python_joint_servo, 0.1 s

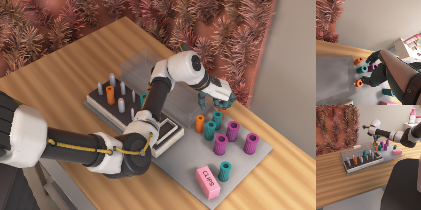R joints 18 39 70 3 -77 68, 438 -623 930, 0 1 -100, 23 -97 -1, 46, tips 15 16 124, 24 77 125, 6 78 125, -10 40 66, -21 39 59. Torso joints 453. Base. Camera -393 -491 1875, 66 3 -75, 5 -100 1
arm.servo_j([0.316, 0.676, 1.216, 0.052, -1.336, 1.180])
arm.gripper.move(0.046)
arm.move_thumb(0.015, 0.016, 0.124)
arm.move_index(0.024, 0.077, 0.125)
arm.move_middle(0.006, 0.078, 0.125)
arm.move_ring(-0.010, 0.040, 0.066)
arm.move_little(-0.021, 0.039, 0.059)
torso.move(0.453)
base.move(0.000, 0.000, 0.000)

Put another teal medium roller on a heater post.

arm.servo_j([0.360, 0.656, 1.090, 0.006, -1.277, 1.213])
arm.gripper.move(0.047)
arm.move_thumb(0.015, 0.015, 0.124)
arm.move_index(0.024, 0.078, 0.125)
arm.move_little(-0.021, 0.040, 0.059)
base.move(0.000, 0.000, 0.001)
